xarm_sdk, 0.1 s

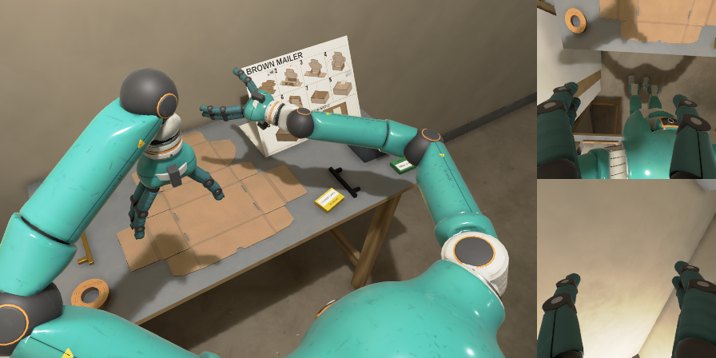R 759 -52 329, 88 48 2, -46 85 -27, 126, tips 0 -75 146, 12 74 147, -12 74 147. L 392 200 396, 0 0 -100, 0 -100 0, 126, tips 0 75 145, 12 -74 147, -12 -74 147. Base. Camera -46 279 930, 58 -34 -74, -50 -87 1
right.set_servo_cartesian([759.2, -52.1, 329.4, -86.2, 74.3, -57.7])
right.set_gripper_position(850)
right.move_thumb(0.0, -74.9, 145.6)
right.move_index(11.5, 73.7, 146.7)
right.move_middle(-11.5, 73.7, 146.7)
left.set_servo_cartesian([391.7, 199.8, 395.7, 179.9, 0.0, 0.1])
left.set_gripper_position(850)
left.move_thumb(0.0, 75.2, 145.4)
left.move_index(11.5, -74.1, 146.5)
left.move_middle(-11.5, -74.1, 146.5)
base.move(0.0, 0.0, 0.0)

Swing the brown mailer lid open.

right.set_servo_cartesian([745.8, -21.5, 322.1, -80.5, 57.7, -43.3])
right.move_index(11.5, 73.6, 146.8)
right.move_middle(-11.5, 73.6, 146.8)
left.set_servo_cartesian([391.4, 199.9, 395.3, 179.9, 0.0, 0.1])
base.move(-0.2, -0.2, 0.0)
